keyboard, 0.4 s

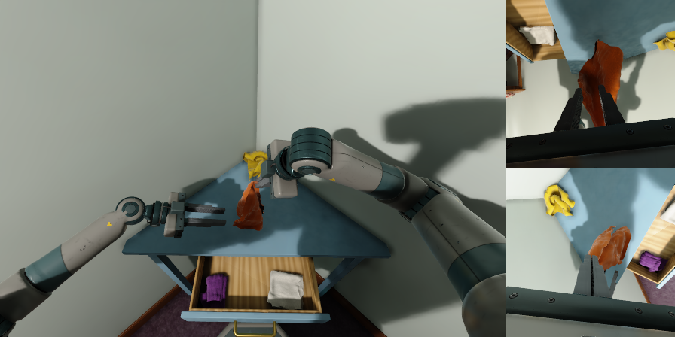R 21 496 379, -32 87 38, 5 42 -91, 2. L -102 630 345, 92 38 14, -15 0 99, 33. Base. Head 0 49. Camera 1596, 0 75 66, 100 0 0

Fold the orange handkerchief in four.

R> x2 L> d5 f12 s17 e2
